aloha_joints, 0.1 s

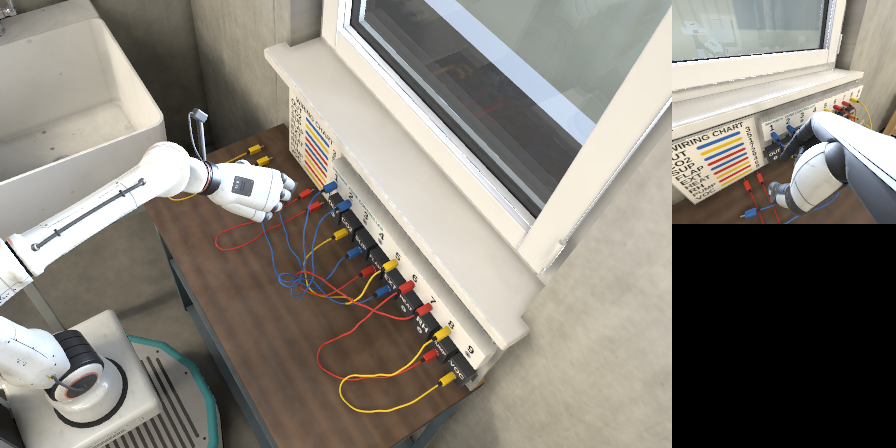R joints -10 -19 109 -39 52 69, 604 60 223, 47 37 -80, 64 -77 2, 24, tips 21 35 176, 21 98 178, 9 62 106, -14 57 94, -30 55 85. Torso joints 179. Base. Camera 226 -631 1248, 35 43 -83, 83 -56 7
[-0.175, -0.337, 1.899, -0.679, 0.907, 1.213, 0.17, 0.021, 0.035, 0.176, 0.021, 0.098, 0.178, 0.009, 0.062, 0.106, -0.014, 0.057, 0.094, -0.030, 0.055, 0.085, 0.179, 0.000, 0.000, 0.000]

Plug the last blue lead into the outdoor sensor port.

[-0.206, -0.328, 1.929, -0.609, 0.847, 1.160, 0.18, 0.021, 0.035, 0.176, 0.021, 0.098, 0.178, 0.009, 0.062, 0.106, -0.014, 0.057, 0.094, -0.030, 0.056, 0.085, 0.179, 0.000, 0.000, 0.000]
